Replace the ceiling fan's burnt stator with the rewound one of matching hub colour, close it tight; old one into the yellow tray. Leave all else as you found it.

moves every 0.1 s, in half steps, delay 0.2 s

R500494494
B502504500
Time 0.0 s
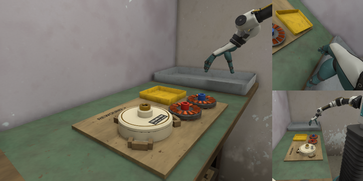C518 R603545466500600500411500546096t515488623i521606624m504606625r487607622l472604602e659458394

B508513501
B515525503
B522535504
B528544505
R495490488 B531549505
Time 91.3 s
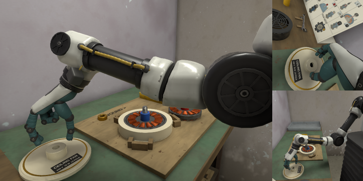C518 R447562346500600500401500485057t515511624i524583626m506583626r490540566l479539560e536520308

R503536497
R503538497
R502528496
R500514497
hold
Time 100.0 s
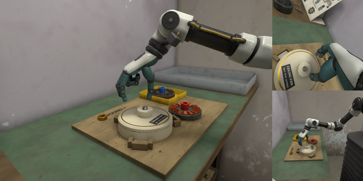C518 R494546382500600500400500494061t515509624i524585626m506585625r490540566l478539560e584517346

R397514550501520499500
R416532541503518500500
R442556528503516500500
R462570518503512500500
R483564508501508501500
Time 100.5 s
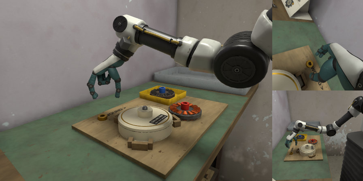C518 R470552394501600499401501511061t515509624i524585626m506585625r490540566l478539560e552514340

R494546503501506501500
R501526499
hold
hold
hold
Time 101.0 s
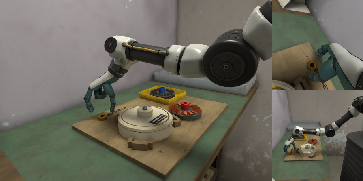C518 R468563396500600499401500515061t515509624i524585626m506585625r490540566l478539560e548514338

R501510499t500505500i500496500m500495500
R501524499
R501528499t500505500i500496500m500495500
R502520496t500504500i500495500m500495500
R502510496t500504500i500495500m500495500
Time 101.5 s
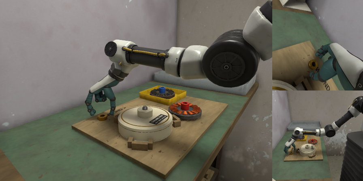C518 R468568396500600499401500515053t515513624i524581626m506581625r490540566l478539560e548514338

R502504496t500504500
Rt501512499i500494499m500494499r500500499l500500499
Rt500501500i500499500m500499500r500501500l501500500
Rt500499500m500501500r500500501
Ri500502500r500500501
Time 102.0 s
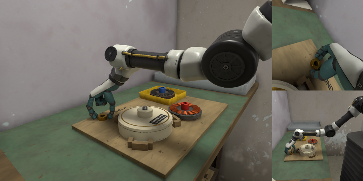C518 R468570396500600499401500515036t516522624i524574625m506573625r490540565l478539559e547514337

hold
Rt500505500i500494500m500495500
Ri500495500m500490500
Ri500495500m500495500
Rt500504500i500495500m500495500
Rt500504500i500495500m500499500
